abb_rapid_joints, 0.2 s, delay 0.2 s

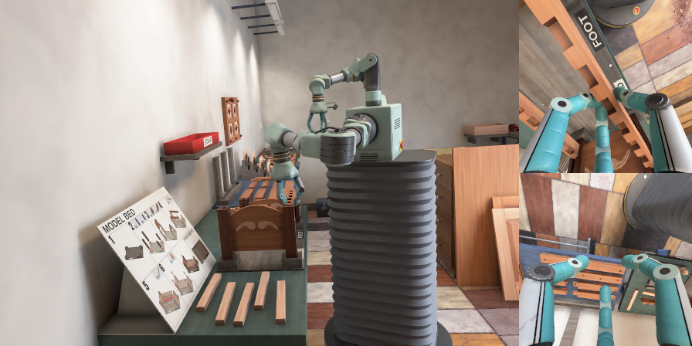R joints -15 132 27 118 -78 93 101, 363 -321 341, 0 0 -100, 0 100 0, 52, tips 0 -34 147, 29 17 147, -30 17 147. L joints 104 100 -99 135 -125 121 -164, 235 435 156, -8 -4 -100, -93 -35 9, 13, tips 0 20 146, 6 -10 142, -5 -10 143. Torso joints 354. Base. Camera -304 1671 506, 46 -87 -17, -89 -45 -8
T_ROB_R: MoveAbsJ [-14.9,132.3,27.3,117.5,-78.1,92.9,101.2], vmax, fine, tool0;
T_ROB_R: g_MoveTo 52.0;
T_ROB_R: Set_thumb [0.0,-34.1,146.6];
T_ROB_R: Set_index [29.5,16.8,146.8];
T_ROB_R: Set_middle [-29.5,16.9,146.8];
T_ROB_L: MoveAbsJ [104.5,99.6,-99.0,135.4,-124.8,121.0,-164.5], vmax, fine, tool0;
T_ROB_L: g_MoveTo 12.9;
T_ROB_L: Set_thumb [0.0,20.4,146.3];
T_ROB_L: Set_index [6.3,-9.9,142.4];
T_ROB_L: Set_middle [-5.3,-10.0,142.6];
Set_torso [353.6];
Set_base [0.0,0.0,0.0];

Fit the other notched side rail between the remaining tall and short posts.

T_ROB_R: g_MoveTo 52.4;
T_ROB_R: Set_thumb [0.0,-34.3,146.7];
T_ROB_R: Set_index [29.8,16.9,146.9];
T_ROB_R: Set_middle [-29.9,16.9,146.9];
T_ROB_L: MoveAbsJ [103.8,99.7,-100.1,135.5,-124.9,118.9,-163.4], vmax, fine, tool0;
T_ROB_L: g_MoveTo 0.0;
T_ROB_L: Set_thumb [0.0,-1.2,134.7];
T_ROB_L: Set_index [-7.3,4.4,131.2];
T_ROB_L: Set_middle [9.3,4.7,130.4];
